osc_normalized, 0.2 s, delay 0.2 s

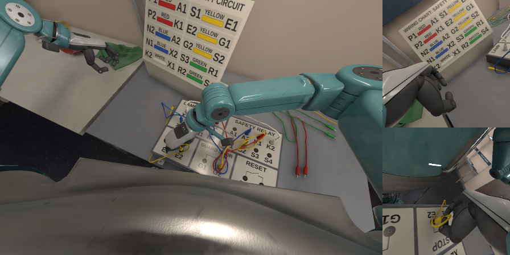R 255 69 924, 4 5 -100, -49 87 2, 0, tips 17 36 106, 19 53 109, 7 44 63. L 500 376 1008, -8 -15 -98, -87 50 0, 9, tips 18 -29 107, 18 -64 107, 7 -44 74. Base. Camera 125 9 1354, 44 6 -90, 14 -99 0

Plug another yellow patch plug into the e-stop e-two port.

[-0.002, 0.003, -0.012, 0.000, 0.000, 0.000, 0.99, 0.000, 0.000, 0.000, 0.000, 0.000, 0.000, 0.000, 0.000, 0.000, 0.000, 0.000, 0.000, 0.000, 0.000, 0.000, 0.80, 0.000, 0.000, 0.000, 0.000, 0.000, 0.000, 0.000, 0.000, 0.000, 0.000, 0.000, 0.000]
